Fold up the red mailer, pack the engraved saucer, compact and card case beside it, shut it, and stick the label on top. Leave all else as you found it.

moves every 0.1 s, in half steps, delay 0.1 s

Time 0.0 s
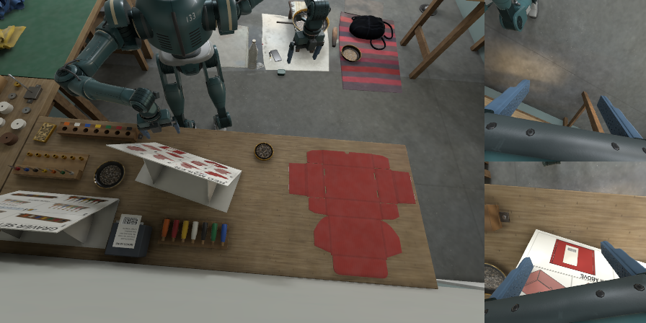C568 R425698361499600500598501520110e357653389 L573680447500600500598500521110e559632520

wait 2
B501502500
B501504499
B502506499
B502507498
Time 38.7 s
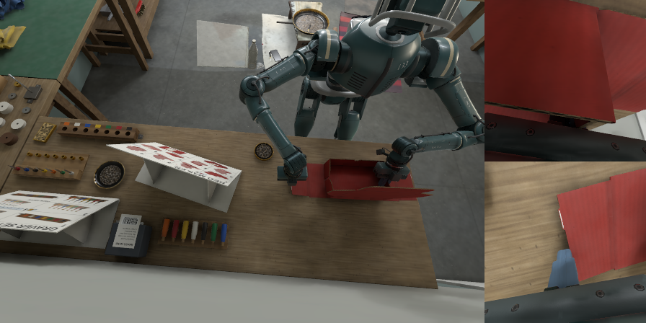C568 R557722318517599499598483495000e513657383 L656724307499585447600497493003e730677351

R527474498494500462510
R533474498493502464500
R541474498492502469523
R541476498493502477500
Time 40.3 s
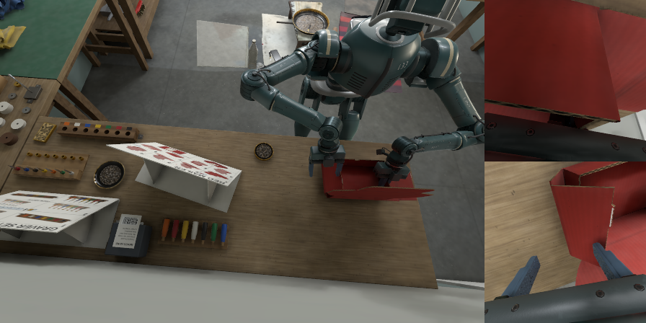C568 R586697316514589457598483495086e516648380 L656724307499585447600497493003e730677351

R551528497481500527496
R543544497488500516500
R531556499497500505488
R518560498
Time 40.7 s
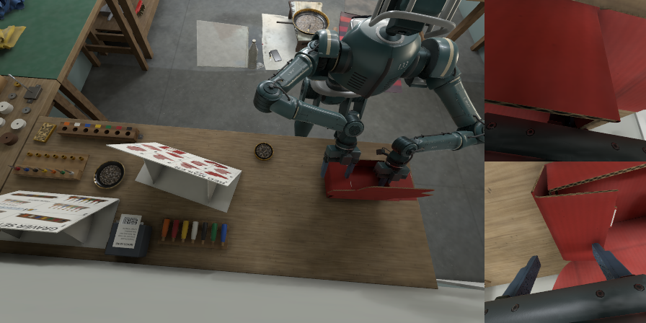C568 R597703315497584445600500495084e527648368 L656724307499584447600497493003e730677351

R510558499502498499483
R504554499
R500546500503500501482e508512493
R497530499e503506497
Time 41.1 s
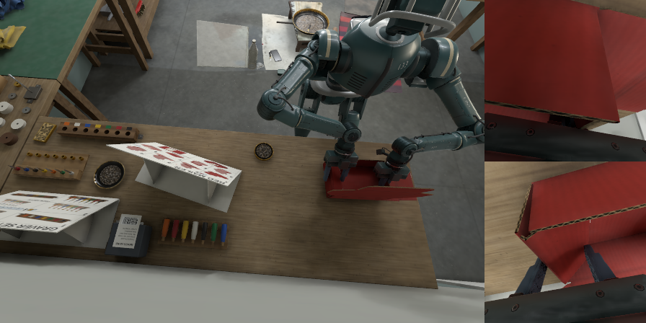C568 R600714315497584445600500495059e530654365 L656724307499585447600497493004e730677351

R496520499502500499482
R492516500
R491508499501500502482
R491504499
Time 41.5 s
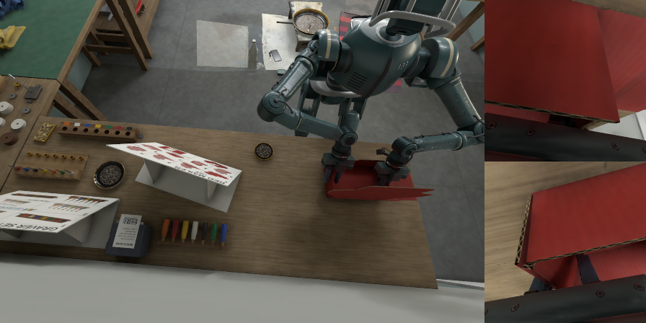C568 R599719315498584446600500495032e530656365 L656724307499585447600497493003e730677351

R491500499500500500490
R491498499500500500490
R493496498500500500493
hold
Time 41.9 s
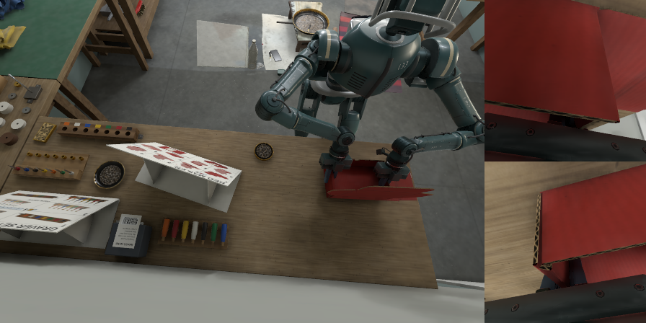C568 R597720316497584446600500495010e529656366 L656724307499585447600497493003e730677351

R496498499
hold
R497498497500500500497
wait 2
R495500497499498498503
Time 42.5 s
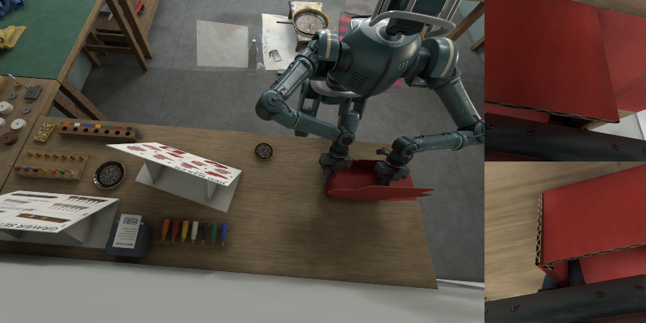C568 R597719316496584446600501495009e529656366 L656724307499585447600497493003e730677351

R491502499499498498510
R491502499
R494506500
R494512500
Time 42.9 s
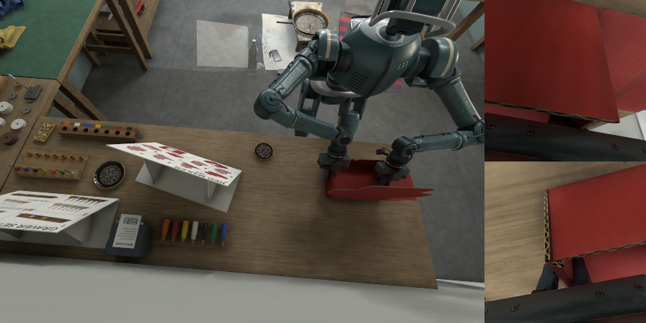C568 R596719316498584445600500495020e528656367 L656724307499585447600497493003e730677351

R494520500
R493524498
R493528498
R491534499
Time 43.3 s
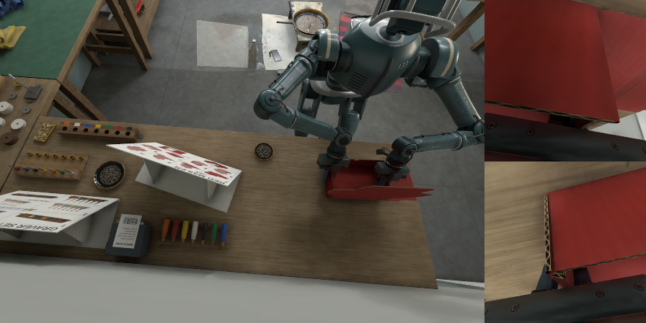C568 R596721316498584445600499496020e527657367 L656724307499585447600497493003e730677351

R491538499
hold
R489536497
hold
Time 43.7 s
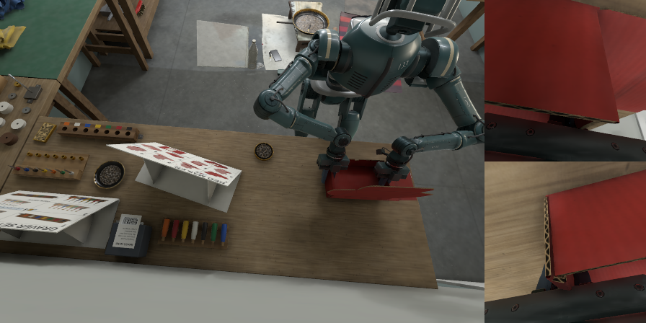C568 R596722316499585447600499496020e527657367 L656724307499585447600497493003e730677351

hold
L497526505497500499510
L493526504
L491526505
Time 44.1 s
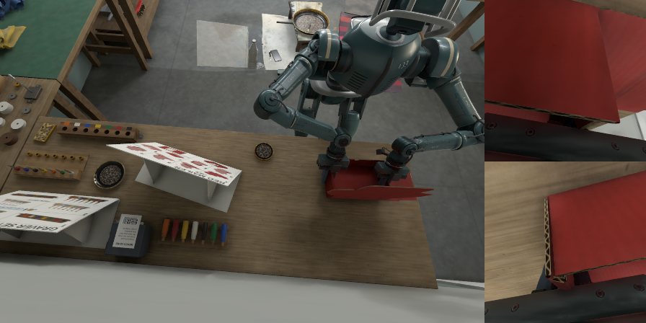C568 R596722316499585447600499496020e527657367 L656724307499584446600497493008e730678351

hold
hold
L495526506
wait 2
R494520495
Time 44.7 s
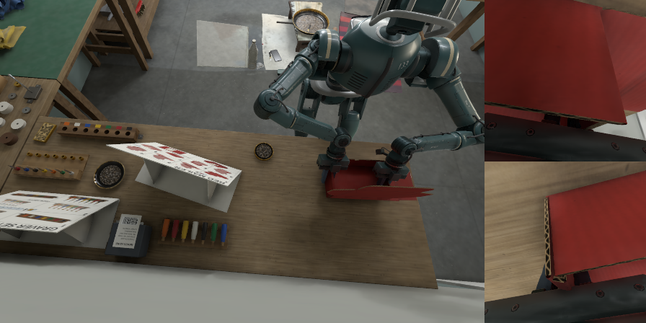C568 R596722316499585447600499496020e527657367 L655724307499584446600497492013e729678351

R498506494
R503492495495502504500
R506482494495502504488
R506484494
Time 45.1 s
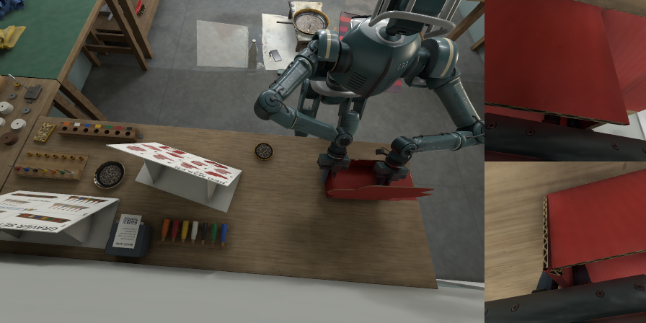C568 R596720316498585447600500495018e528656367 L655724307499584446600496492013e729678351

R501494497
hold
hold
R499498498497500499497
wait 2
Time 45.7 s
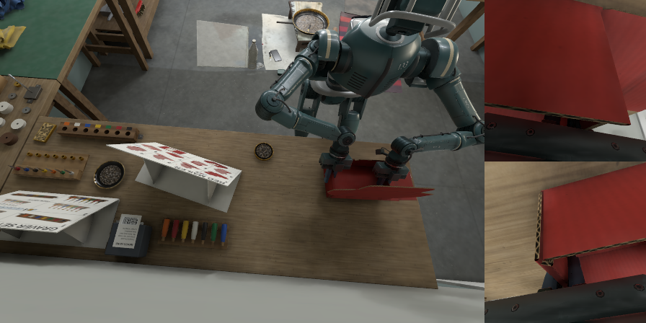C568 R597719316496584446600501494009e529655366 L655724307499584446600497492013e729678351

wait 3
R497502499497498499503
R493504498497498499510
R489506499
R492510500
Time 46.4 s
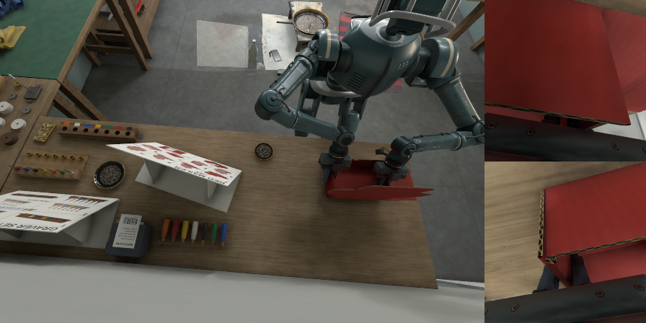C568 R596719315497584446600501495019e528655366 L655724307499584446600496493013e729678351

R492516500
R492522500
R489528499
R489532499
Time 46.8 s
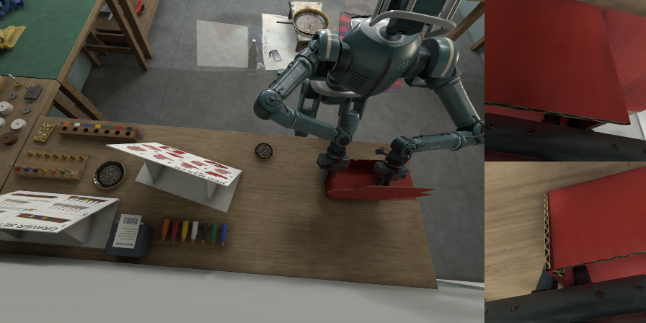C568 R596721316497584445600500495020e527657367 L655724307499584446600496493013e729678351

R487538500
R485544500
hold
hold
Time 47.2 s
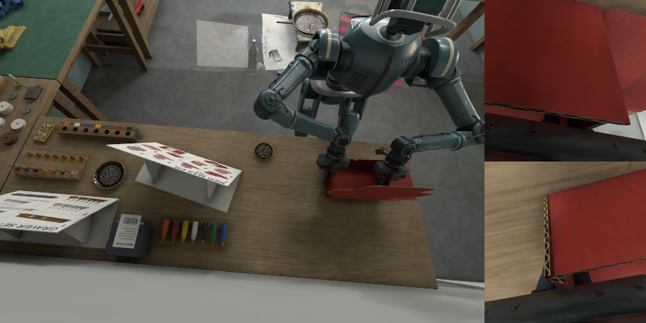C568 R596722316498584446600499495020e527657367 L655724307499584446600496493013e729678350

R484540497
hold
hold
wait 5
R491524497
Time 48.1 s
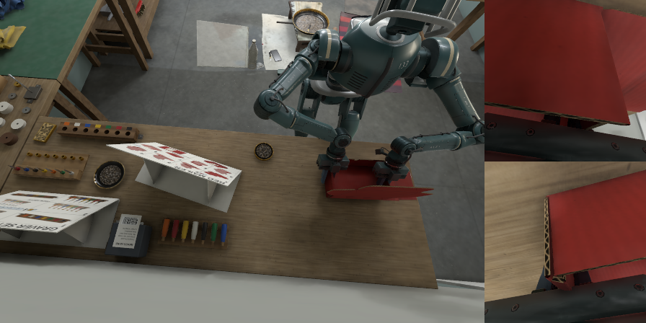C568 R596722316498585448600499495020e527657367 L655724307499584446600496493013e729678350

R496508495
R503492495
R509480495492500502488
R509482495
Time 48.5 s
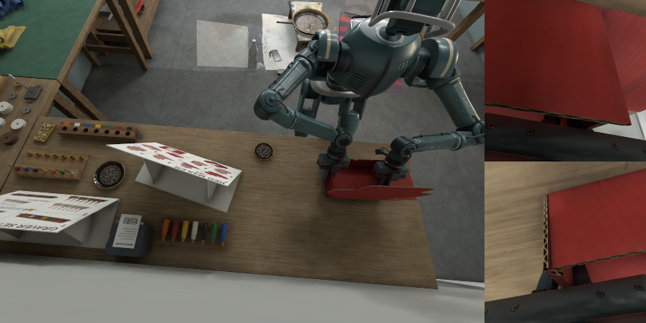C568 R596721316498585447600500495019e528657367 L655724307499584446600496493013e729678351

hold
R501500497498500501497
hold
hold
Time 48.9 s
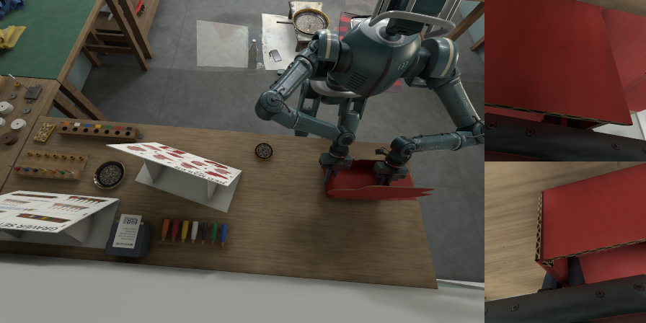C568 R597719316496584446600501495009e529656366 L655724307499584446600496493013e729678351

R501500497
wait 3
R497502499499500498503
R493504498499500498510
R489508499
R489510499
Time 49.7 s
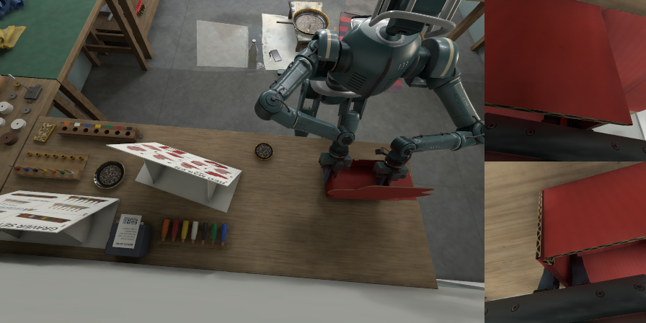C568 R596719316497584446600500495019e528656366 L655724307499584446600496493013e729678351

R494516500
R496522499
R496526499
R496530499
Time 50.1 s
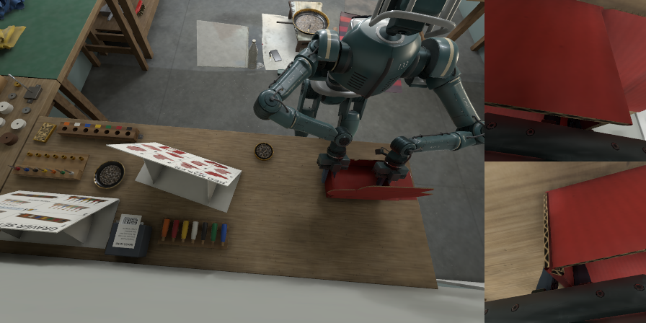C568 R596721316497584445600500495019e527657367 L655724307499584446600496493013e729678350

R496538499
R496542499
R496542499
hold
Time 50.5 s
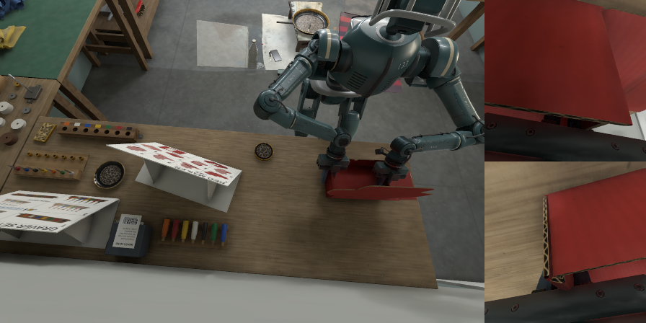C568 R596722316498584446600499495019e527658367 L655724307499584446600496493013e729678350

hold
hold
hold
hold
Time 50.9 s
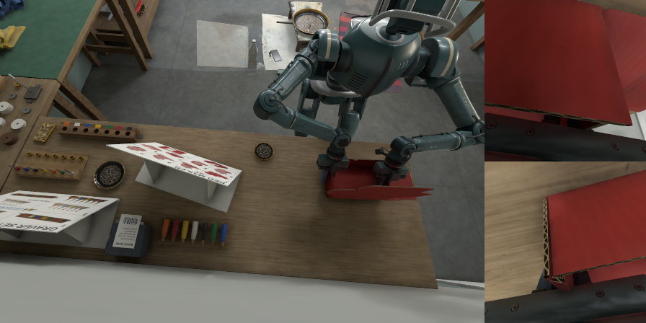C568 R596722316499586448600498495019e527658367 L655724307499584446600496493013e729678350

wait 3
R496522495
R501506496e505498494
R505490494e508490491
R506480494492500502488
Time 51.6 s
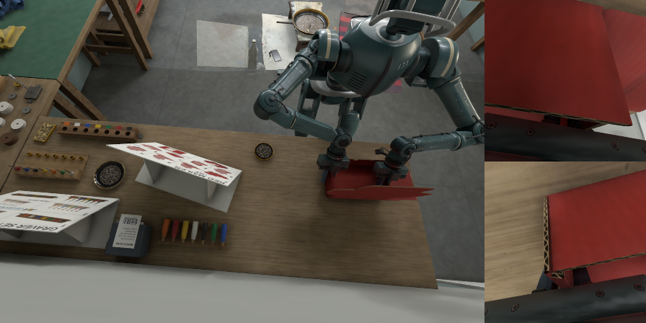C568 R596721316498585448600499495019e528657367 L655724307499584446600496493013e729678351

R503484497
hold
hold
hold
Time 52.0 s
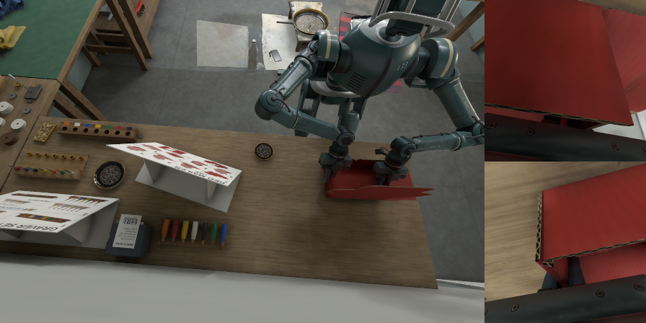C568 R597719316497584446600501495009e529655366 L655724307499584446600496493013e729678350

R501498497497500499497
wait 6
R501498497
hold
R502498499
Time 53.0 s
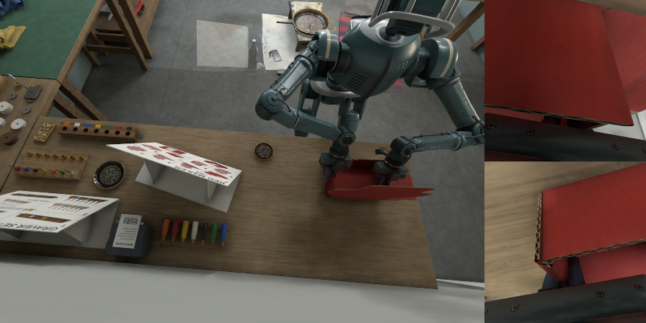C568 R597719316496584446600501494009e529655366 L655724307499584446600497492013e729678351

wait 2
R497502499499498496503
R494504500499498496510
R491504499
R492510500
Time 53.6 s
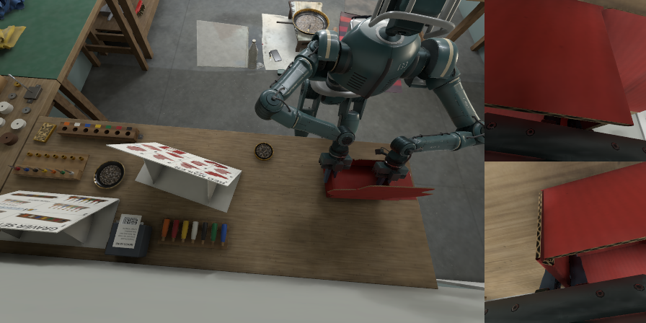C568 R596719316497584446600501495018e528655366 L655724307499584446600496493013e729678350

R492516500500500500500
R494522500
R493528498
R491532499
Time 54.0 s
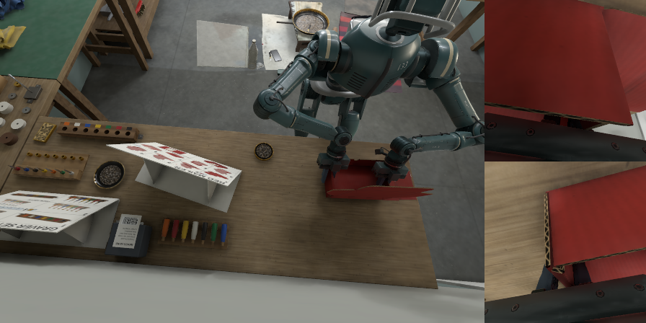C568 R595721316498584445600500495020e527656367 L655724307499584446600496493013e729678350

R489540499
R487546500
R487544498
hold
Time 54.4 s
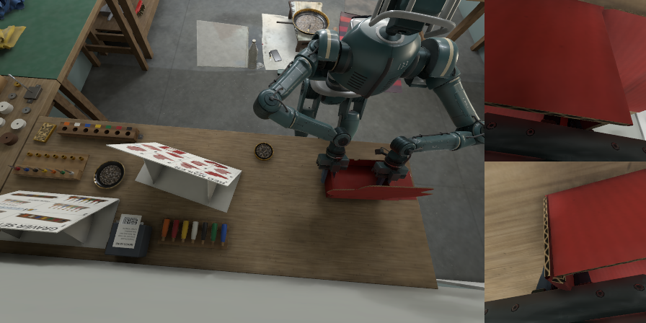C568 R596722316499584446600499496019e527657367 L655724307499584446600496493013e729678350

hold
hold
hold
hold
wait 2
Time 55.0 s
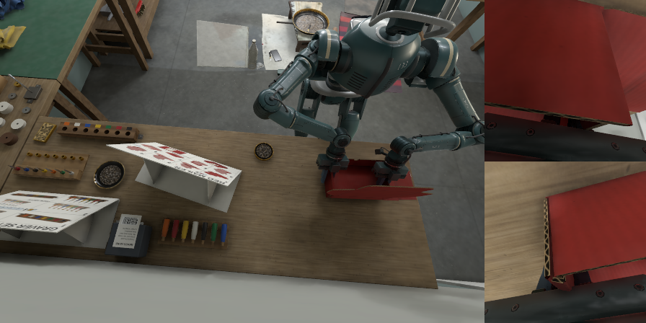C568 R596722316499585448600498496019e527657367 L655724307499584446600496493014e729678350

R490524495
R492510494
R496494495
R498482494
R496484495
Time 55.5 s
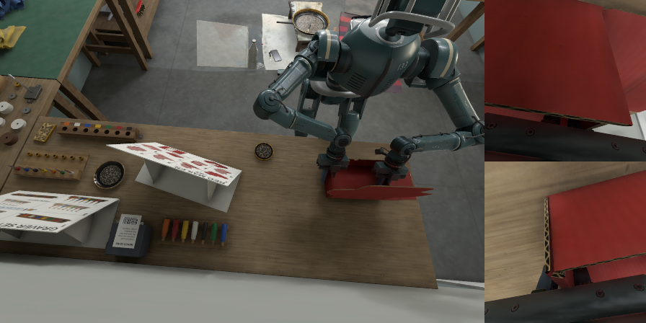C568 R596721316499586448600499495019e527657367 L655724307499584446600496493013e729678350

R494492495
hold
hold
hold
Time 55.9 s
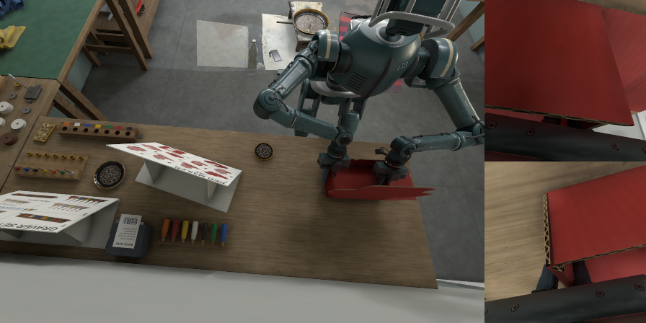C568 R596719316498584446600500495020e527656367 L655724307499584446600497493013e729678351

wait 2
R493502498
R491502499
R491502499
R489502499
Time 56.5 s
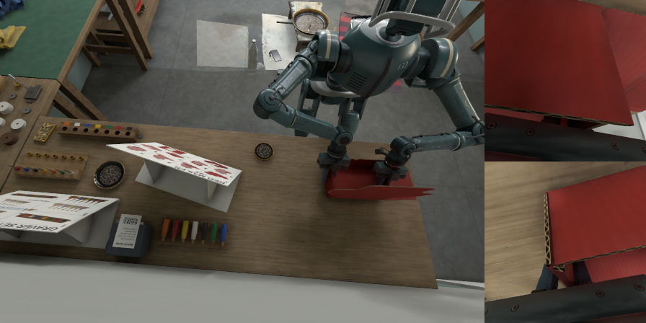C568 R595719316498584446600500495020e527656368 L655724308499584446600497493013e729678350

hold
hold
hold
R492508496
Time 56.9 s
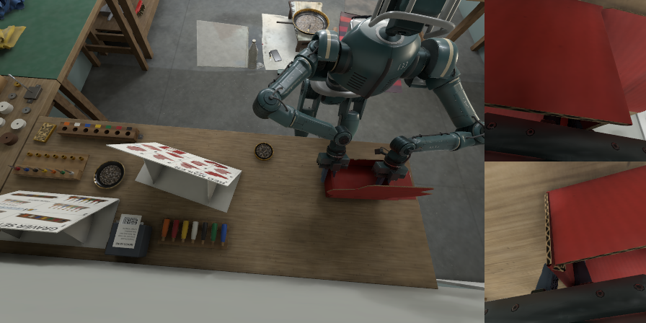C568 R595720316497584446600500495020e527656368 L654724308499584446600497493014e729678350

R492514496
R492518496
R493524498
R491528499
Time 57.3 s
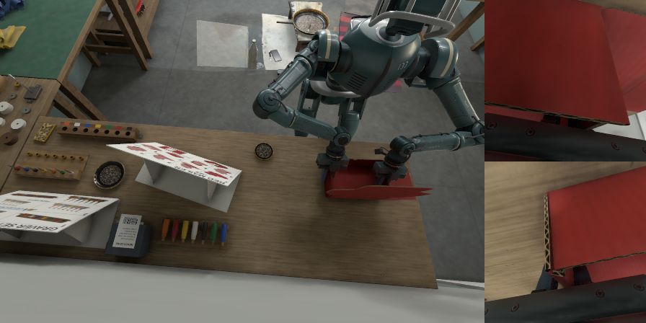C568 R595721316498584445600500495020e527657368 L654724308499584446600497493014e728678350

R491532499
R491538499
R491542499
R491542497
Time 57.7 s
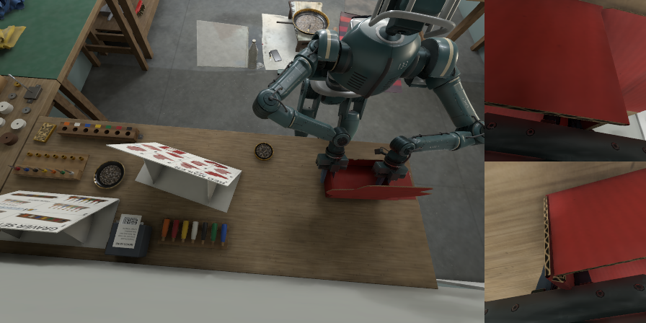C568 R595722316498584446600499495020e527657368 L654724308499584446600497493014e728678350

hold
hold
hold
hold
R496514495
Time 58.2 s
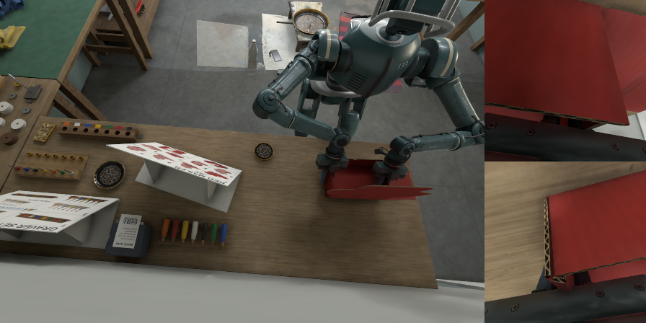C568 R595722316499585448600498496020e527657368 L654724308499584446600497493014e728678350

R500492494
R506484492
R506484494
R506488498
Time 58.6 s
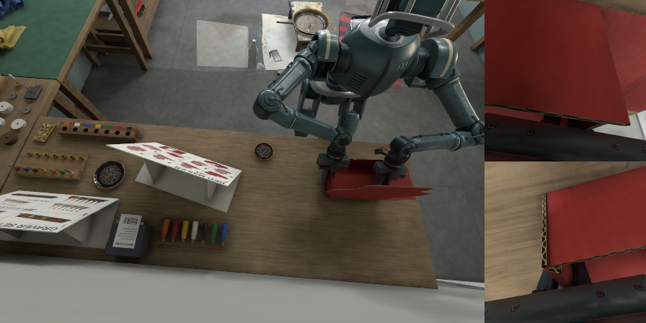C568 R595720316498585447600500495019e527657367 L654724308499584446600497493014e729678350

R504490499
hold
hold
hold
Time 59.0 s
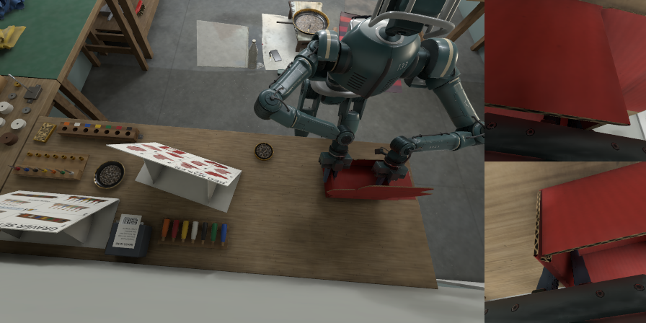C568 R596718316498584446600500495019e528656367 L654724308499584446600497493014e729678350

R499502498 L502524499494500500500
L503520497489500499500
L503518497489500499500
L503518497487500500497
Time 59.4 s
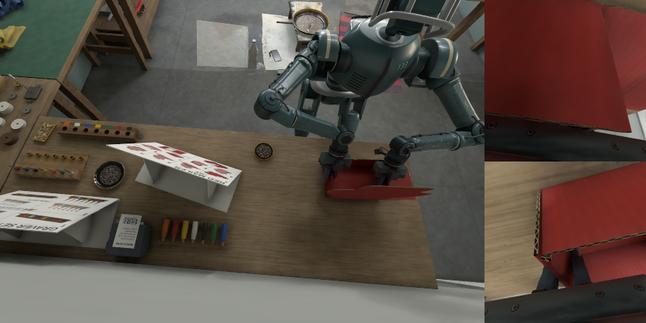C568 R596718316498584446600500495019e528656367 L655723307499583444600496493014e729678351

L506520498
L511522501496500501497
hold
L504522501496500501497
